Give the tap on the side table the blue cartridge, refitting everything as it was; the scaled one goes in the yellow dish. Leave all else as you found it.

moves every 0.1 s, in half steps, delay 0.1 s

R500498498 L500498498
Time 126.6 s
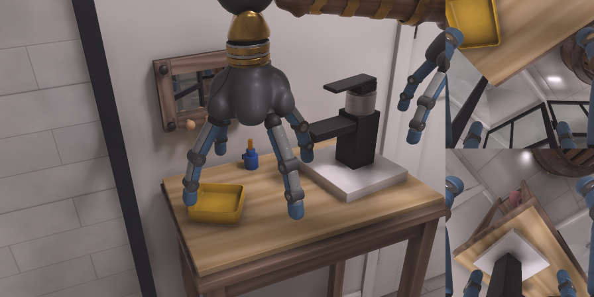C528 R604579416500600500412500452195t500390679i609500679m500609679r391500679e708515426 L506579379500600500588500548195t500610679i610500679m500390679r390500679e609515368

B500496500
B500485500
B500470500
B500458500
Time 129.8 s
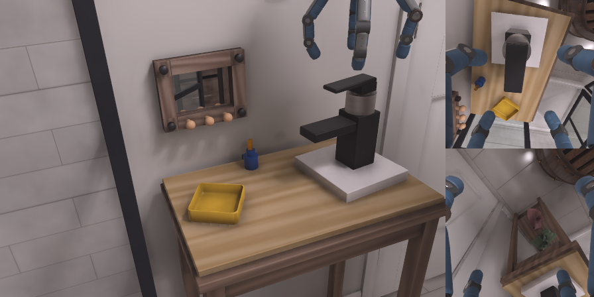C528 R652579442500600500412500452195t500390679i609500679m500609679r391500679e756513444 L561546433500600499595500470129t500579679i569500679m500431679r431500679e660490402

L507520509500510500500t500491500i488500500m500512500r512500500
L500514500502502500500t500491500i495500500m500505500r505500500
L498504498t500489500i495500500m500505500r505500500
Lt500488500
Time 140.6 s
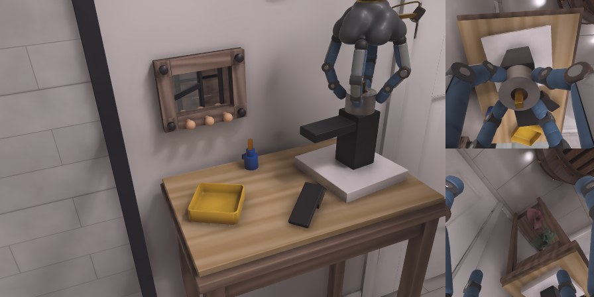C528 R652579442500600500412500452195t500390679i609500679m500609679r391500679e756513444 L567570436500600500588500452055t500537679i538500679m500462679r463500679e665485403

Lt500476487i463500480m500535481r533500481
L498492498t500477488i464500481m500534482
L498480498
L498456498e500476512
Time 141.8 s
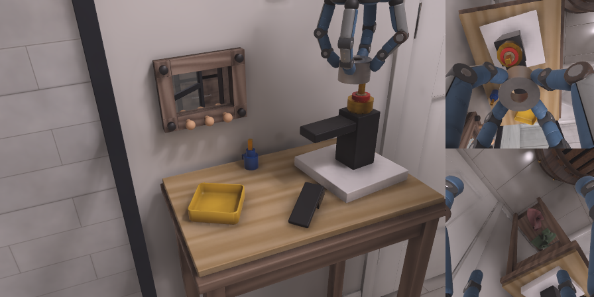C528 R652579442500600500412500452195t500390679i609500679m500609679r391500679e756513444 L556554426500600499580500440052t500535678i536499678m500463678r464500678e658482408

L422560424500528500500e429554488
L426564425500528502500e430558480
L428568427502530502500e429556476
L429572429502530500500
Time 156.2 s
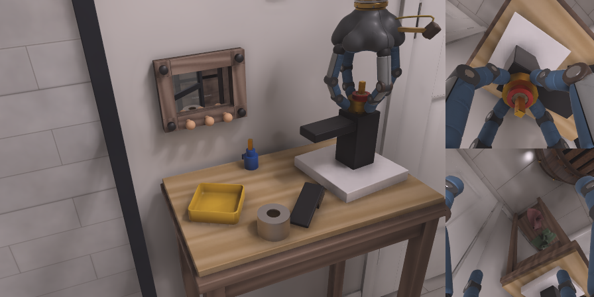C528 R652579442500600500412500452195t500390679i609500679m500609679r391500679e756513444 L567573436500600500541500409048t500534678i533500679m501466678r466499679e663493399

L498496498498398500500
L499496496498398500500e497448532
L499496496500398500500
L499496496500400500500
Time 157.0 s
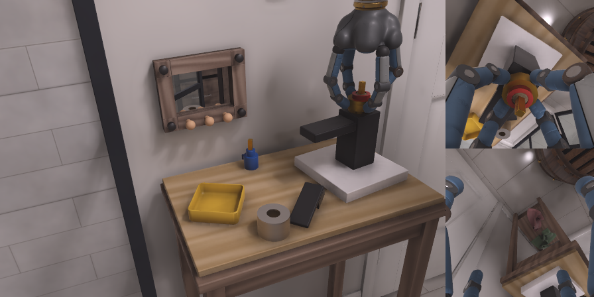C528 R652579442500600500412500452195t500390679i609500679m500609679r391500679e756513444 L566573436500600500592500538048t500534678i533500679m501467678r466499679e663473410

L501496496500402500500
L501496496500402500500
L501498496500402500500e486464516
L501498496500402500500
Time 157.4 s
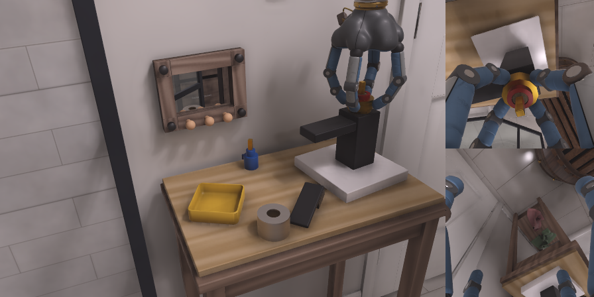C528 R652579442500600500412500452195t500390679i609500679m500609679r391500679e756513444 L566573436500600500541500591047t500534678i533500679m501467678r466499679e661464414

L501496496500402500500
L501496496500404500500e486470512
L500498498500406500500
L500498498500406500500
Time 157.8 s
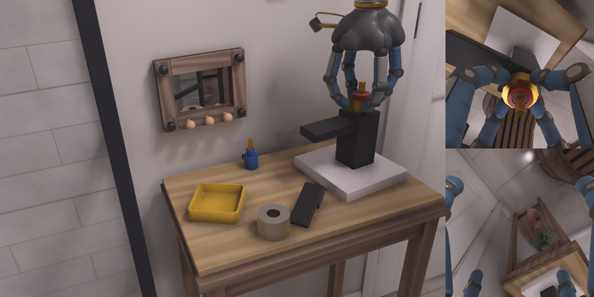C528 R652579442500600500412500452195t500390679i609500679m500609679r391500679e756513444 L566573436500600500469500595047t500534678i533501679m500467678r466499679e659458417

L500496498500406500500e486472510
L498498498500416500500
L498498498500450500500t500491496m500515493r518500492
hold
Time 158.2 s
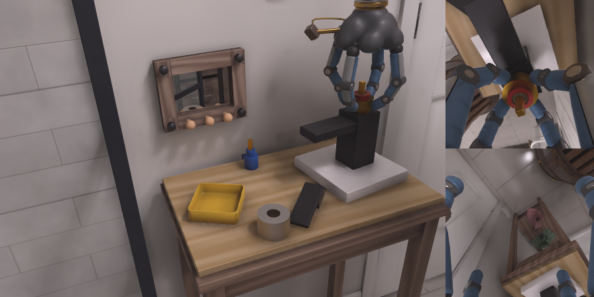C528 R652579442500600500412500452195t500390679i609500679m500609679r391500679e756513444 L567573436500600500422500563048t500534678i533500679m500467678r466499679e657453418

hold
Li484499493m500514494r517500493
L500498498500504500500t500496498i492499497m500507497r508500497
L500498498500508500500t500501500i500501500m500501500r500500501
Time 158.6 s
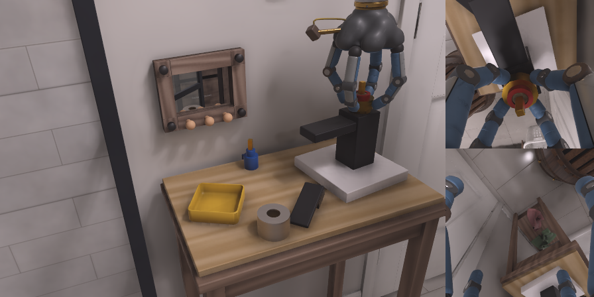C528 R652579442500600500412500452195t500390679i609500679m500609679r391500679e756513444 L567573436500600500422500563048t500534678i533500679m500467678r466499679e657453418

L498498498500510500500i501500500m500499500r499500500
L498498498500518500500t500501500i501500500m500499500r498500500
L499498496500548500500t500502500i502500499m500498499r498500499e500510498
L501498496502580500500t500504500i503500500m500497500r497500500
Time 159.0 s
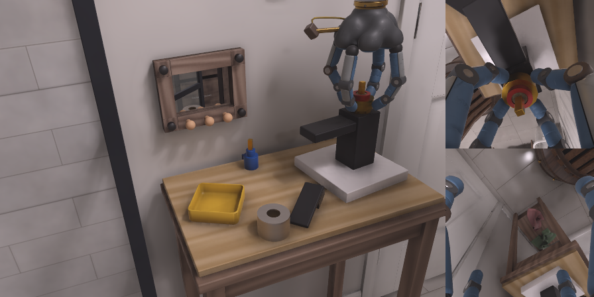C528 R652579442500600500412500452195t500390679i609500679m500609679r391500679e756513444 L566573436500600500437500577052t500536679i535500679m500464679r464499679e657454418

L501500496502594500500t500503500i503500500r497500500
L501500496500598500500i503500500e505532491
L499498496500598500500m500498500
L498498498500596500500i502500500
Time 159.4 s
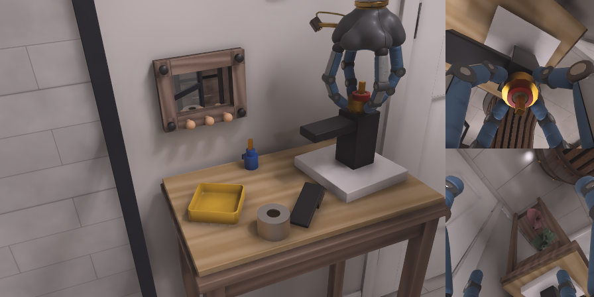C528 R652579442500600500412500452195t500390679i609500679m500609679r391500679e756513444 L567573436500600500505500600058t500539679i539500679m500462679r461499679e660461415

L498500498500596500500e504534488
L500500498500596500500t500501500r499501500
L498500498500596500500
L501500496500598500500e502536486
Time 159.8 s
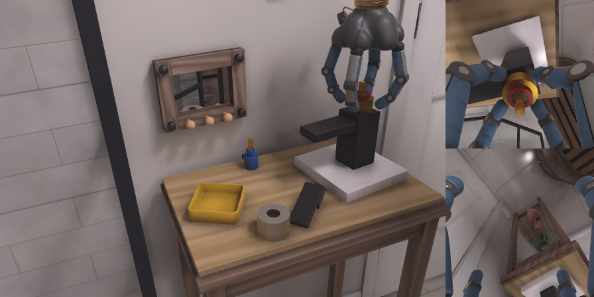C528 R652579442500600500412500452195t500390679i609500679m500609679r391500679e756513444 L566573436500600500571501570059t500540679i540500679m500461679r460500679e662469412

L501500496500598498500
L498498498500596498500
L498500498500596500500e498538484
L500500498502598500500
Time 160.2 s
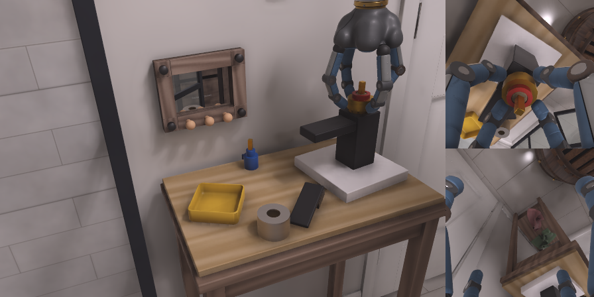C528 R652579442500600500412500452195t500390679i609500679m500609679r391500679e756513444 L566573436500600499600500503060t500540679i540500679m500461679r460500679e664477408

L501500496500600498500
L499498496500600500500e493546479
L498498498500602500500
L498500498500602500500e492546475
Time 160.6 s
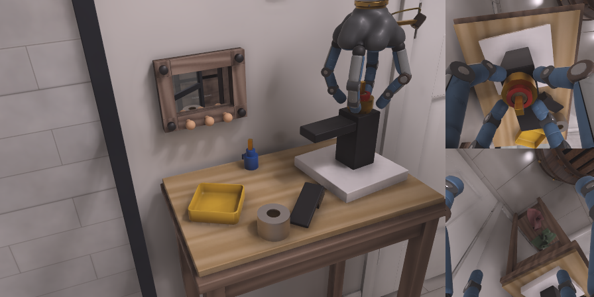C528 R652579442500600500412500452195t500390679i609500679m500609679r391500679e756513444 L566573436500600499573500432060t500540679i540500679m500461679r460500679e664487402

L499500496500600500500
L500500498500600498500e488546472
L500500498500602498500
L498500498502602498500e482548469
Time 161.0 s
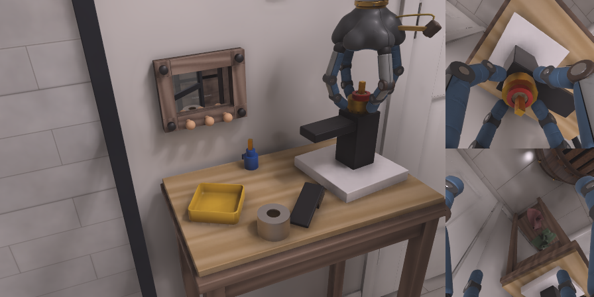C528 R652579442500600500412500452195t500390679i609500679m500609679r391500679e756513444 L567573436500600499504499400060t500540679i540500679m500461679r460500679e662498395

L499500496502604500500
L501498496500606500500e479548465
L501500496500606500500
L498500498500606498500e471546463
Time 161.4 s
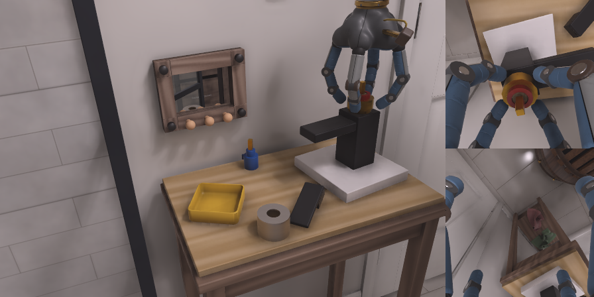C528 R652579442500600500412500452195t500390679i609500679m500609679r391500679e756513444 L567573436499600499430499429060t500540679i540500679m500461679r460500679e658509387

L498500498500606498500
L500500498502586498500e472532472
L499500496502542500500
L498498498502510500500
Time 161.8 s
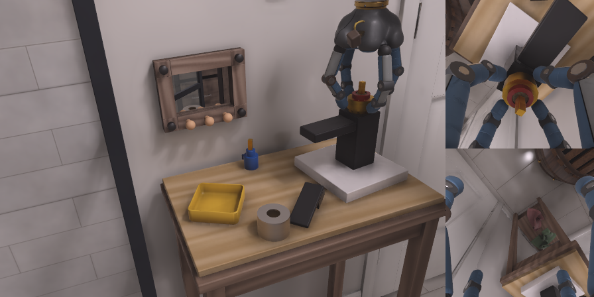C528 R652579442500600500412500452195t500390679i609500679m500609679r391500679e756513444 L566573436500600500402500481060t500540679i540500679m500461679r460500679e654517380

hold
hold
L501498496500498500500t500496500i495500500m500505500r506500500
L499498496500496500500t500490500
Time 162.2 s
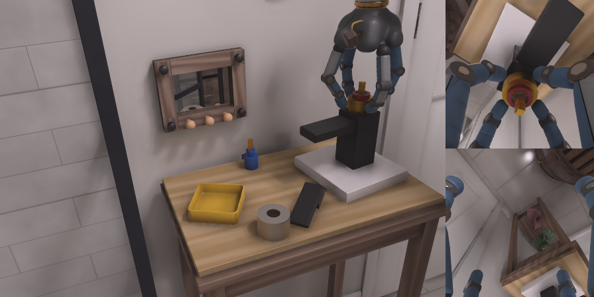C528 R652579442500600500412500452195t500390679i609500679m500609679r391500679e756513444 L567573436500600500402500480058t500539679i539500679m500461679r461500679e654517380

Lt500496500i495500500m500505500r506500500
L498500498500490500500t500501500i495500500m500505500r506500500
L500500498500452500500t500499499i499500499m500501499r502500499
L500498498500412500500t500493498i493500497m500507497r508500496e523458540
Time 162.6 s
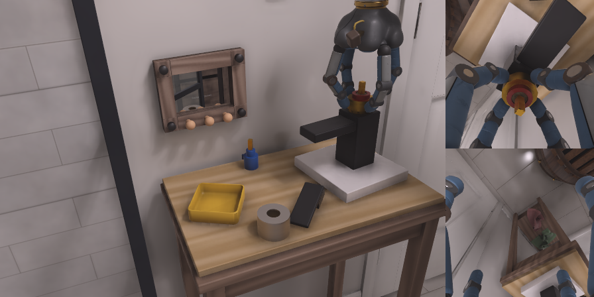C528 R652579442500600500412500452195t500390679i609500679m500609679r391500679e756513444 L566573436500600500407500464050t500535679i535501679m501465679r466500680e655515382

L500498498500394500500t500489496i487499494m499512494r514500493
L500498498500392500500t500488495i484499493m499516493r517501492e523446548
L500496498500392500500
L500496498500392500500e516444545
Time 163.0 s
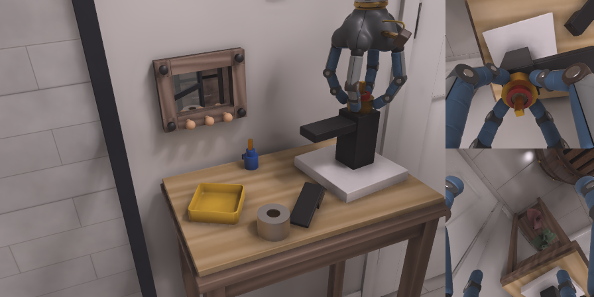C528 R652579442500600500412500452195t500390679i609500679m500609679r391500679e756513444 L566573436500600500463500407047t500533678i533500678m501466678r467499678e661504391

L500496498500394500500
L500496498500398500500e509446538
L498496498500398500500
L498496498500398500500e501448535
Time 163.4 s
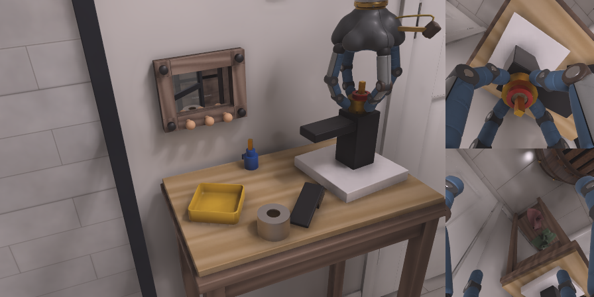C528 R652579442500600500412500452195t500390679i609500679m500609679r391500679e756513444 L566573436501600500541500409047t500533678i533500678m500467678r467499678e663492399

L498496498500398500500
L498496498500396500500e498450530
L498496498500398500500
L498496498500402500500e494454525
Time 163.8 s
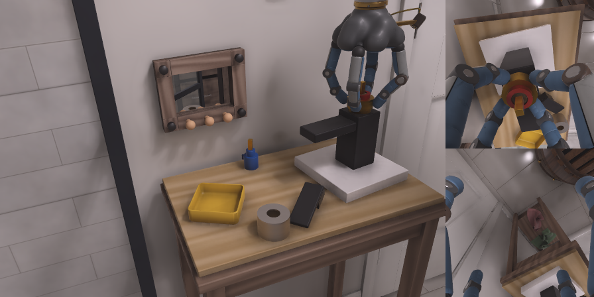C528 R652579442500600500412500452195t500390679i609500679m500609679r391500679e756512444 L567573436501600500594499465047t500533678i533500678m501467678r467499678e664481406

L498496498500402500500
L499496496500402500500
L499496496500402502500r516500494e493460521
L499496496500402502500
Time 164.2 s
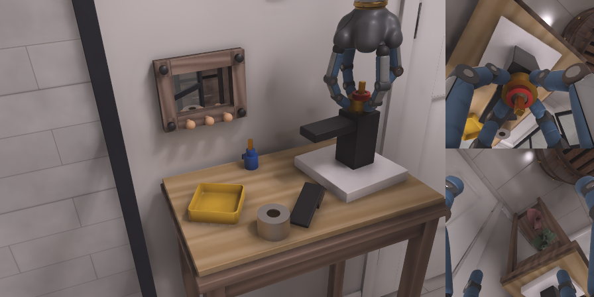C528 R652579442500600500412500452195t500390679i609500679m500609679r391500679e756513444 L567573436500600500592500538047t500533678i533500678m501467678r467499678e663472411

L499496496500402500500
L499496496500402500500e485462518
L499496496500402500500
L499498496500402500500
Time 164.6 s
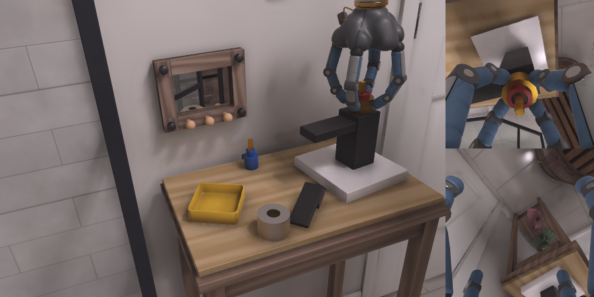C528 R652579442500600500412500452195t500390679i609500679m500609679r391500679e756513444 L567573436500600500541500591047t500533678i533501678m501467678r467499679e661464414

L499496496500402500500e486470512
L499496496500404500500
L499498496500404500500e484470512
L501496496500406502500
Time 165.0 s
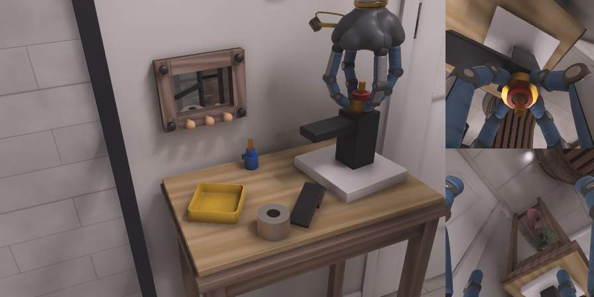C528 R652579442500600500412500452195t500390679i609500679m500609679r391500679e756513444 L566573436500600501468500595047t500533678i533500678m500467678r467499679e658457417

L501496496500406500500
L499496496500416500500e482476510
L499498496500450500500
hold
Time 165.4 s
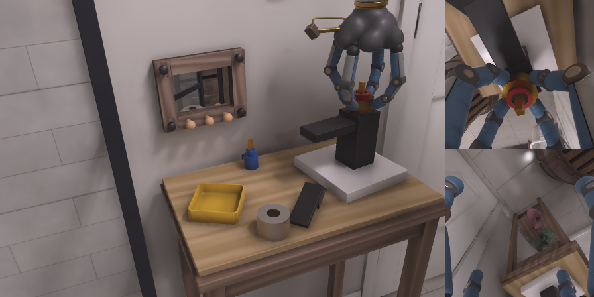C528 R652579442500600500412500452195t500390679i609500679m500609679r391500679e756513444 L566573436500600501422500562047t500533678i533500678m500467678r467499679e656452419

hold
Li486499494m500514494r515500493
L501498496498506500500t500495498i493500497m500507497r507500497
L501496496498510500500t500501500i500501500m500500501r500500501
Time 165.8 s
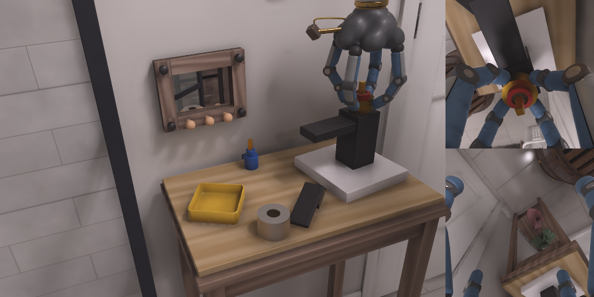C528 R652579442500600500412500452195t500390679i609500679m500609679r391500679e756513444 L566573436500600500422500563047t500533678i533500678m500466678r466500679e656452418

L501498496500512500500i501500500m500499500r499500500
L500498498500518500500t500501500i502500500m500498500r499499500
L500498498500548500500t500502499m500498499r499499499
L498498498500580500500t500503500i503500500m500497500r497499500
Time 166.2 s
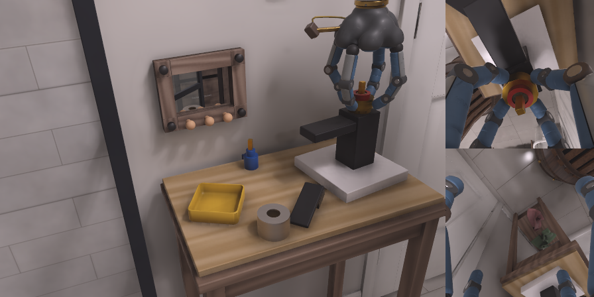C528 R652579442500600500412500452195t500390679i609500679m500609679r391500679e756513444 L567572436500600500437500577052t500536679i535500678m500464678r464500680e657454418

L498500498500594500500t500503500i503500500m500497500r497500500e505528493
L500500498500598500500r497500500
L501498496500598500500i502500500
L499500496502596500500t500501500m500499500r499501499e503532490
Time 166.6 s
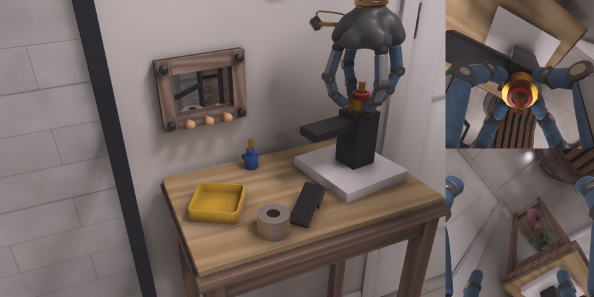C528 R652579442500600500412500452195t500390679i609500679m500609679r391500679e756513444 L567572436500600500505501600057t500539679i538500679m500462678r461499679e660460415

L498500498502596498500i501500500
L498500498500596498500
L499500496500596500500i501500500e504536486
L500498498500598500500
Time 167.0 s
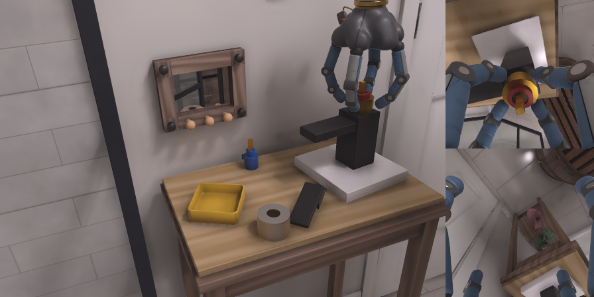C528 R652579442500600500412500452195t500390679i609500679m500609679r391500679e756513444 L566573436500600500571500570059t500539679i539500679m500461678r461500679e662468413

L500498498500598500500m500499500e504536484
L501500496500596500500
L499500496500596500500
L498500498500598498500e496540483
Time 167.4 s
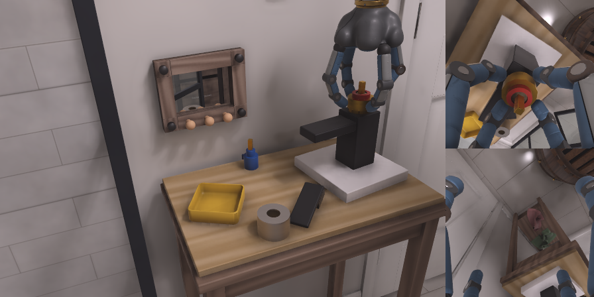C528 R652579442500600500412500452195t500390679i609500679m500609679r391500679e756513444 L566572436500600500600500503060t500539679i540500679m500460679r461500679e664477408

L500500498500600498500
L498500498500600500500e497542479
L498500498502602500500
L501498496500602498500
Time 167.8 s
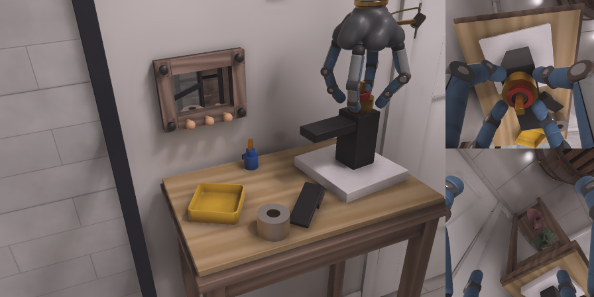C528 R652579442500600500412500452195t500390679i609500679m500609679r391500679e756513444 L566573437500600500573500432060t500539679i540500679m500460679r460500679e664486403

L501498496500600500500e490546474
L498500498500600500500
L498500498500602500500e486546472
L499500496500602498500
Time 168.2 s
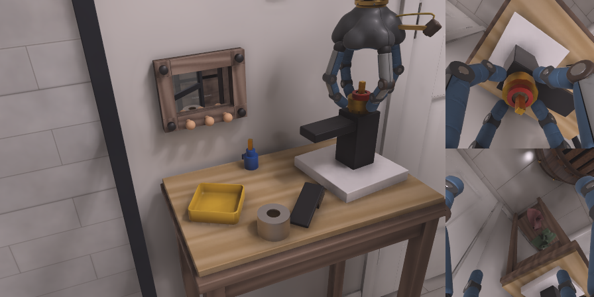C528 R652579442500600500412500452195t500390679i609500679m500609679r391500679e756513444 L566573436500600499504499400060t500539679i540500679m500460679r460500679e663497396

L500498498502604498500e481548467
L501500496502606500500
L499500496500606500500e475548464
L499500496500606500500
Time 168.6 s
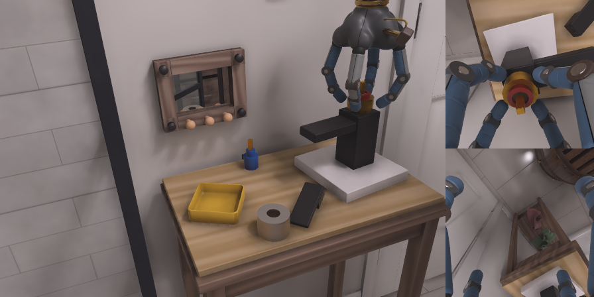C528 R652579442500600500412500452195t500390679i609500679m500609679r391500679e756513444 L567572436500600499430499429060t500539679i540500679m500460679r460500679e659508388

L498500498500606500500e469544465
L498500498500586498500
L500498498502542498500
hold
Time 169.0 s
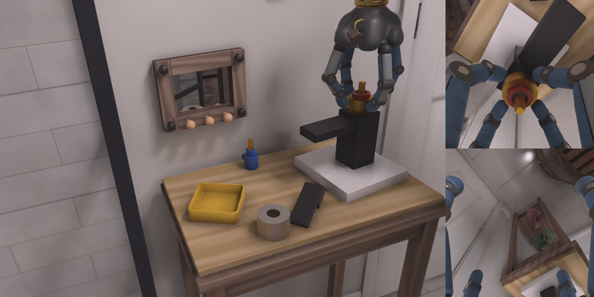C528 R652579442500600500412500452195t500390679i609500679m500609679r391500679e756513444 L566572436500600499402500481060t500539679i540500679m500460679r460500679e654516381

hold
L499500496500500500500
hold
hold
